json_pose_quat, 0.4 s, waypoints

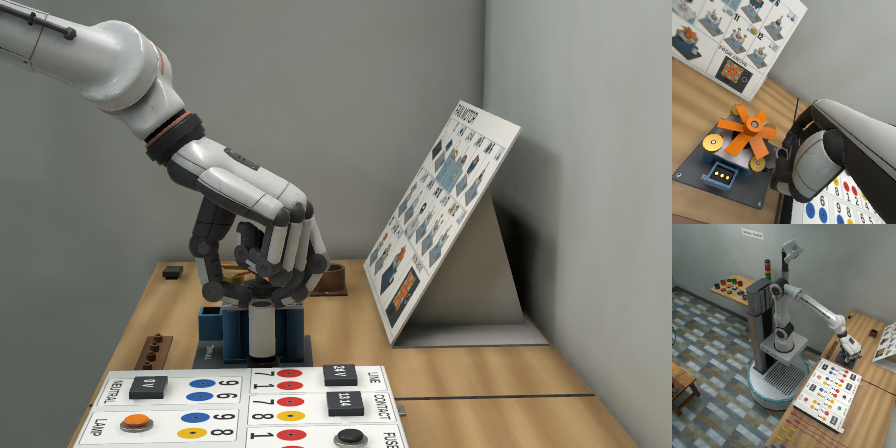R 554 62 83, 2 0 -100, 100 -1 2, 10, tips 24 44 155, 25 85 157, 9 64 89, -15 61 79, -31 60 72. Base. Camera 672 -1046 390, -4 98 -19, 100 4 0
{"arm": {"position": [0.554, 0.062, 0.083], "rotation": [0.008, 0.709, 0.705, 0.008], "gripper": 0.010, "thumb": [0.024, 0.044, 0.155], "index": [0.025, 0.085, 0.157], "middle": [0.009, 0.064, 0.089], "ring": [-0.015, 0.061, 0.079], "little": [-0.031, 0.060, 0.072]}, "base": [0.000, 0.000, 0.000]}

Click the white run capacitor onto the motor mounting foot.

{"arm": {"position": [0.555, 0.063, 0.069], "rotation": [0.007, 0.706, 0.708, -0.001], "gripper": 0.000, "thumb": [0.025, 0.049, 0.153], "index": [0.026, 0.079, 0.154], "ring": [-0.015, 0.062, 0.079], "little": [-0.030, 0.059, 0.073]}}
